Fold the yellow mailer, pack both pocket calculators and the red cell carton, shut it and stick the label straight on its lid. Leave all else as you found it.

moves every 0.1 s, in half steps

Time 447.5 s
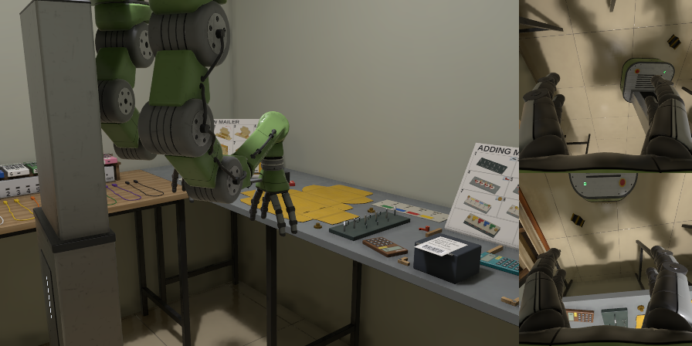C512 R508600553500600500447500585126t518426647i518574647m482574647r482426647e477553484 L439599632500600500553500415126t518574647i518426647m482426647r482574647e419544558

R498498498 L498498498
hold
Re500498500 Le500516502
hold
hold
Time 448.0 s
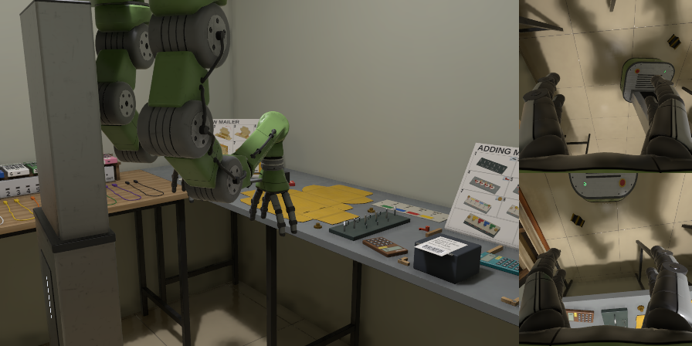C512 R508599553500600500447500585126t518426647i518574647m482574647r482426647e477552485 L439599632500600500553500415126t518574647i518426647m482426647r482574647e419547558

hold
hold
B501502500
B505507501
B510515503
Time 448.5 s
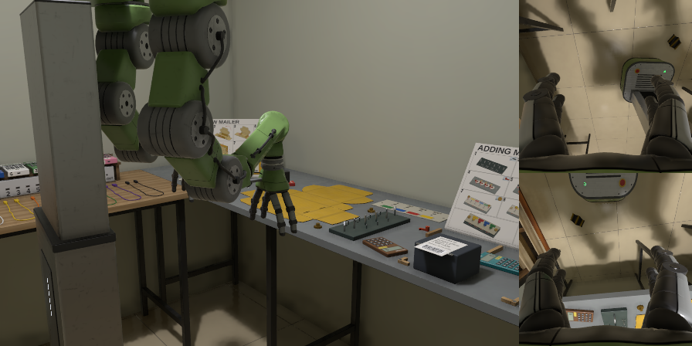C512 R508599554500600500447500585126t518426647i518574647m482574647r482426647e477552486 L439599633500600500553500415126t518574647i518426647m482426647r482574647e419546560

B516524505
B521531506
B526538508
B529544509
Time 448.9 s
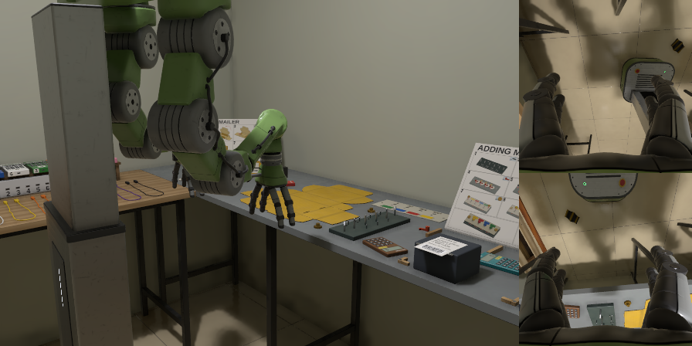C512 R508599571500600500445500584126t518426647i518574647m482574647r482426647e478552502 L437599648500600500554500416126t518574647i518426647m482426647r482574647e419546575

B533549509
B535553510
B537556511
B538557511
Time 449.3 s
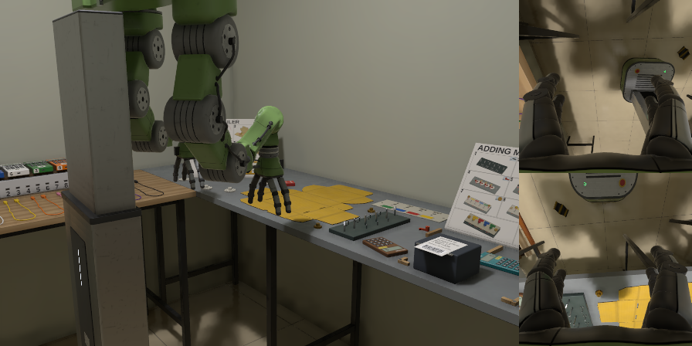C512 R506599601500600500443500582126t518426647i518574647m482574647r482426647e478552531 L433599676500600500557500418126t518574647i518426647m482426647r482574647e417546601

B538557511
B537557511
B537555511
B535552510
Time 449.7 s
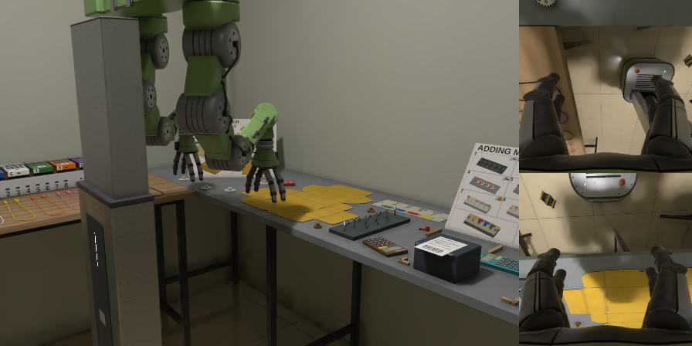C512 R503599633500600500440500580126t518426647i518574647m482574647r482426647e478552562 L428600706500600500560500420126t518574647i518426647m482426647r482574647e414546630

B532547510
B528542508
B524536507
B519529506
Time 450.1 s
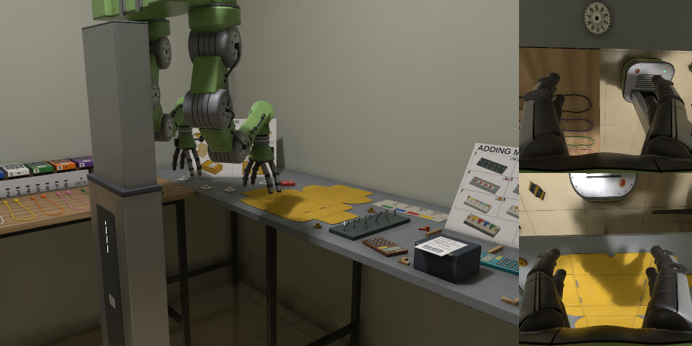C512 R501600658500600499438500579126t518426647i518574647m482574647r482426647e477552585 L423600729500600500562500421126t518574647i518426647m482426647r482574647e411546652

B514521505
B509513503
B504506501
hold
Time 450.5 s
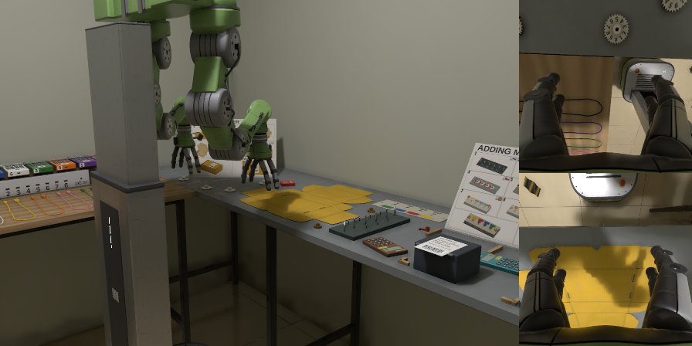C512 R499600666500600499437500578126t518426647i518574647m482574647r482426647e476552593 L421600736500600500562500422126t518574647i518426647m482426647r482574647e410546660

hold
hold
hold
hold
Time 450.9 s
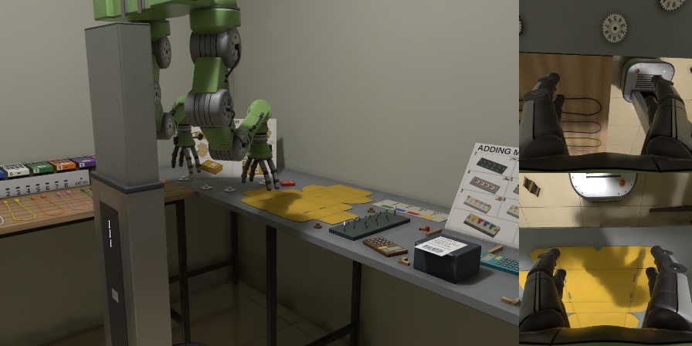C512 R499599665500600500437500578126t518426647i518574647m482574647r482426647e477552594 L421599735500600500562500422126t518574647i518426647m482426647r482574647e410546660

hold
hold
hold
hold
